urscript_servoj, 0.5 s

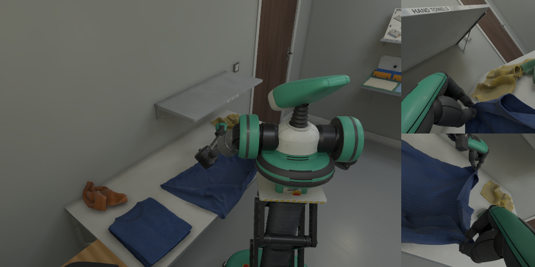R joints 35 21 -53 98 34 -61 8, 467 37 131, 5 4 -100, 69 72 6, 0, tips 15 36 125, 17 51 126, 6 45 63, -10 43 56, -22 42 51. L joints 24 39 -33 77 -13 -15 60, 647 305 130, 60 -2 -80, -80 3 -60, 0, tips 15 -38 126, 17 -51 126, 6 -45 63, -10 -43 56, -22 -41 51. Torso joints 378. Base. Camera -1039 305 1170, 84 8 -53, 8 -100 -2
servoj([0.6039, 0.3752, -0.9224, 1.7082, 0.5931, -1.0670, 0.1365]) # right
rq_move(255) # right
set_thumb([0.015, 0.036, 0.125]) # right
set_index([0.017, 0.051, 0.126]) # right
set_middle([0.006, 0.045, 0.063]) # right
set_ring([-0.010, 0.043, 0.056]) # right
set_little([-0.022, 0.042, 0.051]) # right
servoj([0.4238, 0.6800, -0.5691, 1.3371, -0.2189, -0.2661, 1.0527]) # left
rq_move(255) # left
set_thumb([0.015, -0.038, 0.126]) # left
set_index([0.017, -0.051, 0.126]) # left
set_middle([0.006, -0.045, 0.063]) # left
set_ring([-0.010, -0.043, 0.056]) # left
set_little([-0.022, -0.041, 0.051]) # left
set_torso([0.378])
set_base([0.000, 0.000, 0.0000])

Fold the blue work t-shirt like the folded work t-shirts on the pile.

servoj([0.6607, 0.2617, -0.9127, 1.7078, 0.5175, -1.0821, 0.2129]) # right
set_thumb([0.018, 0.062, 0.115]) # right
set_index([0.021, 0.027, 0.114]) # right
set_little([-0.021, 0.042, 0.051]) # right
servoj([0.3543, 0.4972, -0.1808, 1.2707, -0.5143, -0.1109, 1.0421]) # left
set_thumb([0.017, -0.065, 0.115]) # left
set_index([0.021, -0.028, 0.115]) # left
set_ring([-0.010, -0.044, 0.055]) # left
set_little([-0.021, -0.041, 0.051]) # left
set_base([0.000, 0.000, -0.0001])
